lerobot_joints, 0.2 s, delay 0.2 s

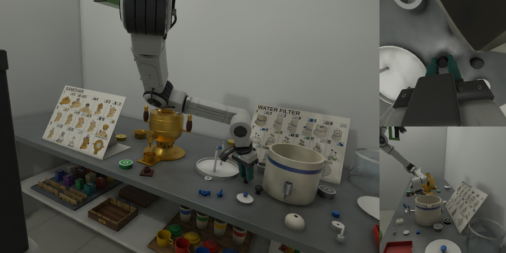R joints -34 52 106 97 -36 -67 -46, 718 -223 33, 29 -17 -94, -50 -87 1, 26. Torso joints 508. Base. Camera -165 -381 469, 86 42 -28, 46 -88 9
{"j1.pos": -34.2, "j2.pos": 51.7, "j3.pos": 106.5, "j4.pos": 97.4, "j5.pos": -35.5, "j6.pos": -67.4, "j7.pos": -46.0, "grip.pos": 27, "t1.pos": 507.7, "forward.pos": 0.0, "left.pos": 0.0, "turn_left.pos": 0.0}

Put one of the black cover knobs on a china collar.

{"j1.pos": -35.9, "j2.pos": 55.8, "j3.pos": 102.7, "j4.pos": 106.7, "j5.pos": -38.4, "j6.pos": -76.5, "j7.pos": -52.2, "grip.pos": 0, "t1.pos": 508.6, "forward.pos": 0.0, "left.pos": -0.1, "turn_left.pos": 0.0}
